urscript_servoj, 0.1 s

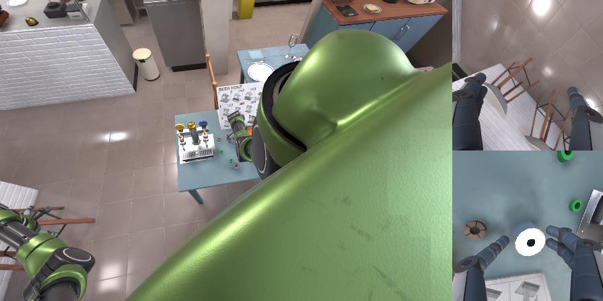R joints 41 21 43 -27 -58 -95, 434 -527 817, 12 25 -96, 37 89 28, 59, tips 0 -39 145, 12 38 147, -12 37 146. L joints 18 36 57 -13 -103 -16, 689 441 1045, 45 16 -88, -89 4 -45, 126, tips 0 75 145, 12 -74 147, -12 -74 147. Torso joints 831. Base. Head -48 63. Camera 78 -48 1816, 30 -34 -89, -74 -67 0
servoj([0.7075, 0.3705, 0.7435, -0.4633, -1.0179, -1.6519]) # right
rq_move(135) # right
set_thumb([0.000, -0.039, 0.145]) # right
set_index([0.012, 0.038, 0.147]) # right
set_middle([-0.012, 0.037, 0.146]) # right
servoj([0.3095, 0.6333, 0.9931, -0.2201, -1.7967, -0.2824]) # left
rq_move(0) # left
set_thumb([0.000, 0.075, 0.145]) # left
set_index([0.012, -0.074, 0.147]) # left
set_middle([-0.012, -0.074, 0.147]) # left
set_torso([0.831])
set_base([0.000, 0.000, 0.0000])
set_head([-0.8343, 1.0998])

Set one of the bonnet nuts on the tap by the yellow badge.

servoj([0.7074, 0.3794, 0.7182, -0.4698, -1.0022, -1.6415]) # right
rq_move(134) # right
set_index([0.012, 0.037, 0.147]) # right
set_middle([-0.012, 0.038, 0.146]) # right
servoj([0.3095, 0.6326, 0.9942, -0.2202, -1.7972, -0.2825]) # left
set_base([0.000, 0.000, 0.0002])
